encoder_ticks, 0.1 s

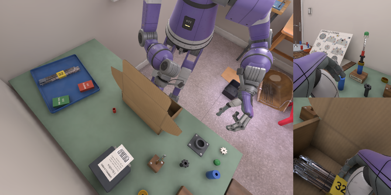R joints 25 2 -46 104 -29 -88 60, 396 7 29, 0 0 -100, 95 -31 0, 35, tips 14 20 124, 24 70 125, 6 70 125, -10 43 56. L joints -21 31 22 134 19 -32 67, 379 320 174, 58 -41 -71, -74 -63 -24, 54, tips 15 -12 124, 24 -81 125, 7 -81 126, -10 -40 66. Torso joints 467. Base. Camera 754 92 686, -51 -16 -85, -46 88 11
2338,2067,1529,3234,1720,1047,2734,35,14,20,124,24,70,125,6,70,125,-10,43,56,1811,2398,2300,3573,2265,1686,2814,54,15,-12,124,24,-81,125,7,-81,126,-10,-40,66,467,0,0,2048

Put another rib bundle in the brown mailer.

2338,2067,1530,3236,1720,1046,2733,20,15,33,122,23,64,124,6,65,124,-10,43,56,1811,2398,2300,3573,2265,1686,2814,54,15,-12,124,24,-81,125,7,-82,126,-10,-40,65,467,0,0,2048
